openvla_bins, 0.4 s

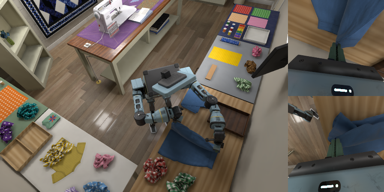R 293 236 1506, 11 53 84, 87 36 -33, 2. L 619 466 1380, 18 77 60, 49 -61 63, 3. Base. Camera 1576, -8 -56 -82

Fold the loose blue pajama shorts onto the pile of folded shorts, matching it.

128 128 128 128 128 128 10 136 116 136 128 128 128 0 140 117 128
